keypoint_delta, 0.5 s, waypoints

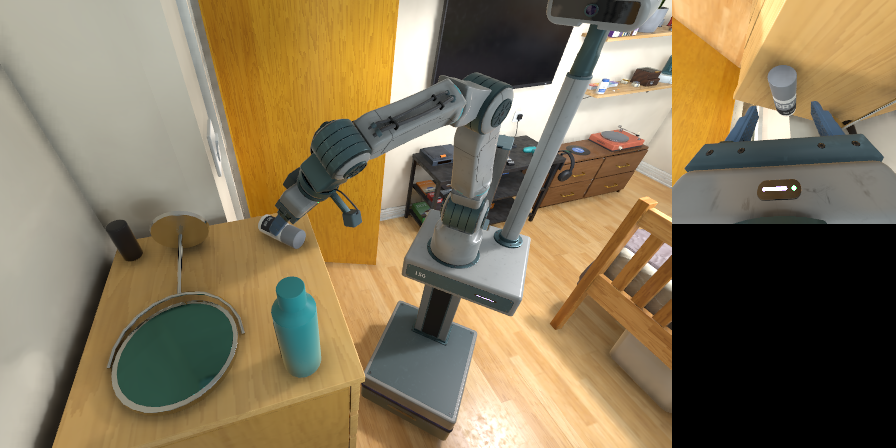R -100 409 509, -46 82 32, -57 0 -82, 76. Camera 481, -1 64 76, 100 2 0

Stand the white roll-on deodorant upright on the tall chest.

R472548519496500501497499500
